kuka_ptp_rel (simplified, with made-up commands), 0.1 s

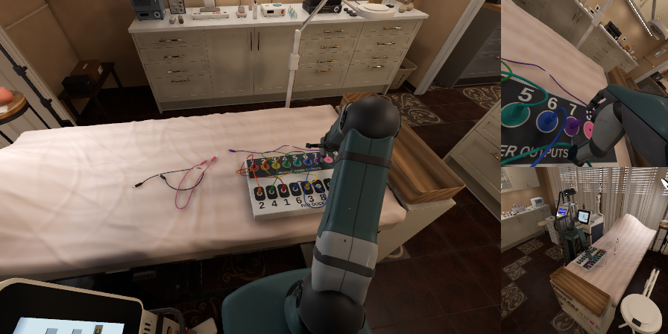R joints 29 46 95 1 0, 622 -300 79, 1 0 -100, 87 -49 1, 35, tips 15 12 111, 15 82 112, 6 44 74. Torso joints 620. Base. Head -12 49. Camera 16 156 798, 64 -14 -75, -21 -98 0

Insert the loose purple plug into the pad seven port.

PTP_REL {A1 0.00, A2 -0.80, A3 0.09, A4 0.72, A5 0.00}
GRIP(35.6)
